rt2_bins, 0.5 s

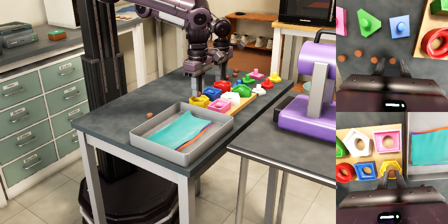R 455 76 74, 0 -1 -100, 26 -97 1, 21. L 330 315 29, 0 0 -100, 26 -97 0, 37. Base. Camera 1307 -673 570, -72 52 -45, 60 80 -5

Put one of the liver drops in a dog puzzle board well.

0 128 132 117 128 128 128 208 128 128 119 128 128 128 169 128 128 128
